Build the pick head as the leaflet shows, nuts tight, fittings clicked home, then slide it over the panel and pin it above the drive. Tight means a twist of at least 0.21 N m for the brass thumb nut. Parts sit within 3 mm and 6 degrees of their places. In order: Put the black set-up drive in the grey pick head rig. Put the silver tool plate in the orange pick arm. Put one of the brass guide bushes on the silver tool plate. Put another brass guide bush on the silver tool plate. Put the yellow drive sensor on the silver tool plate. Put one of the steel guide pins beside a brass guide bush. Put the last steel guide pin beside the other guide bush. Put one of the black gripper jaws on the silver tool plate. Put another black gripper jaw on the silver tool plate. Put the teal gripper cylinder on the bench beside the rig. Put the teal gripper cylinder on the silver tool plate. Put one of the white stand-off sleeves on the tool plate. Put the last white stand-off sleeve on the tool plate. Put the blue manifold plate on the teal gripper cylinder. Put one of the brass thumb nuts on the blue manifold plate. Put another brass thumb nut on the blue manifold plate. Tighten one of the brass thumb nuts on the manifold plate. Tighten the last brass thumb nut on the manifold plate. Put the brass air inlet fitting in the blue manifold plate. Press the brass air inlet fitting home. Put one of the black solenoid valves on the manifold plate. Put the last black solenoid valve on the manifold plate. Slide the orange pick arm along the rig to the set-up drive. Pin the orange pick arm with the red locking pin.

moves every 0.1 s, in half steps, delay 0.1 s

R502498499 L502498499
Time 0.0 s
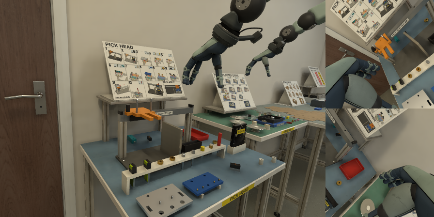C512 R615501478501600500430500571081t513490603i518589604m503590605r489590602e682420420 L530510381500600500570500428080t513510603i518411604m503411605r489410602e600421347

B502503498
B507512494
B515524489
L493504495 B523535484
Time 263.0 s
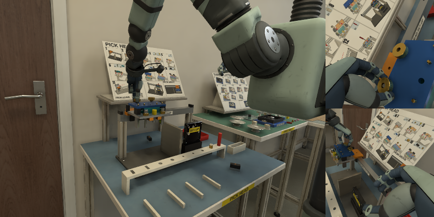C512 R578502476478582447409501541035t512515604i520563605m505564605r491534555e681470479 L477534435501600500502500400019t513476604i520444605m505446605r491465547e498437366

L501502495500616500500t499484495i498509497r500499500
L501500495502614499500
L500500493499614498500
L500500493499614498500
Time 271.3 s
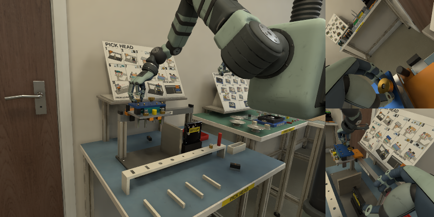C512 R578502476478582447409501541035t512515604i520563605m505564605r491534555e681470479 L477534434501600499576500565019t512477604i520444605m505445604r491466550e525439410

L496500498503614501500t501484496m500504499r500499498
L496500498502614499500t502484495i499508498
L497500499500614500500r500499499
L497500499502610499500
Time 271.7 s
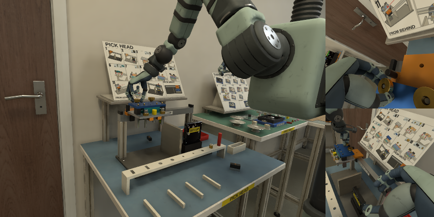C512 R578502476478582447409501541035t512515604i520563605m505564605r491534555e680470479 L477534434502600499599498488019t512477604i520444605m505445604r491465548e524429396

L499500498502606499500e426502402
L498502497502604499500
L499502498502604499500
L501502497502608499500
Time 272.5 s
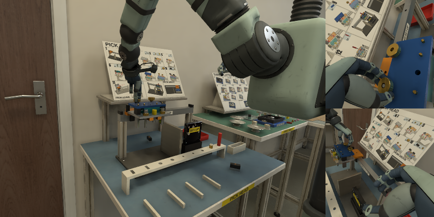C512 R578502476478582447409501541035t512515604i520563605m505564605r491534555e681470479 L477534435501600499480500402019t513476604i520443605m505445605r491464547e496439368

L501500495500614500500
L501500495500614500500
L501502495499614498500
L501500495499614498500
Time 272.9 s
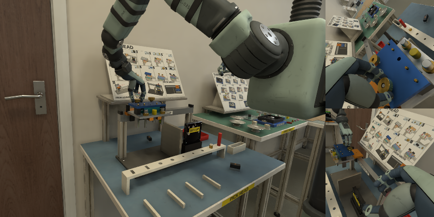C512 R578502476478582447409501541035t512515604i520563605m505564605r491534555e681470479 L477534435501600500420501440019t512475604i520443605m505444605r491464547e492446376

L501500495498616501500t503487496i499510497m500507497
L501500495498616501500
L500500493498614501500
L500500493498614501500
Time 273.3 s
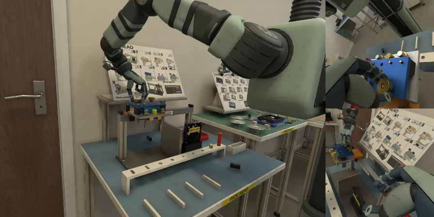C512 R578502476478582447409501541035t512515604i520563605m505564605r491534555e681470479 L477534435501600500402501518019t510476604i520443605m505444605r491464547e491456392

L499500494498614501500
L499500494498596501500e549510569
L499500494498572501500t505486496m500506498
L499498494498542501500
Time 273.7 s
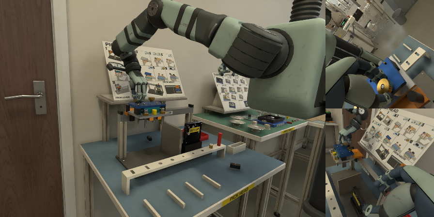C512 R578502476478582447409501541035t512515604i520563605m505564605r491534555e681470479 L478534435502600500447501585019t510477604i520445605m505445604r491464547e502459409

hold
L496500493
hold
L500500496500500500500t506485496
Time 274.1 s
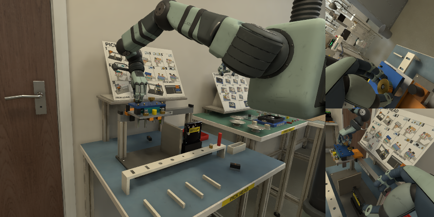C512 R578502476478582447409501541035t512515604i520563605m505564605r491534555e681470479 L478534435502600500459501591019t510477604i520445605m505445604r491464547e503460411

hold
hold
hold
Li499508498
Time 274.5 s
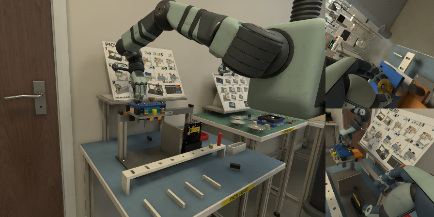C512 R578502476478582447409501541035t512515604i520563605m505564605r491534555e681470479 L478534435503600500460501592019t511477604i520445605m505445604r491464547e503460411

L497500495499496503500t502493498i499504499m500502499
L496500493498492504500t499500500i499500500m500499500
L496500493498490504500t500501500i500499500
L497500495499486503500
L500500496500472500500t502500500i501498500m500499500
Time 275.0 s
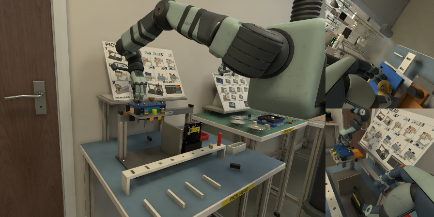C512 R578502476478582447409501541035t512515604i520563605m505564605r491534555e681470479 L477534434501600499456501590023t509479604i520444605m505443605r491464547e502460410

L501500497500454500500t502501500i500498500m500499500
L502500496500426500500t502505500i500495500m500495500r500500501
L502500496501402502500i500495500m500494500r500501504
L502498496498390501500r500502505
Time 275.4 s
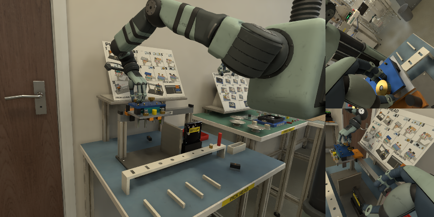C512 R578502476478582447409501541035t512515604i520563605m505564605r491534555e681470479 L477534434501600500418501557031t512483604i520439605m505439605r491464548e495458400

L501500497498390501500i500498500m500498500r500502506
L501500497500390500500
L502498499501390502500t501500500r500500503
L503498498500390500500
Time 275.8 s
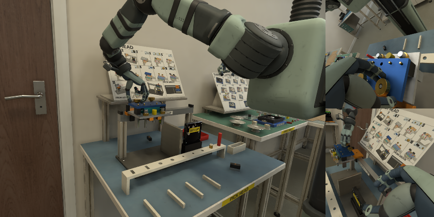C512 R578502476478582447409501541035t512515604i520563605m505564605r491534555e681470479 L477534434501600499402501480035t511485604i520437605m505436605r491466554e490452385

L503500498500390500500
L503500498500390500500
L501500497499390503500
L499500498499390503500e526460445
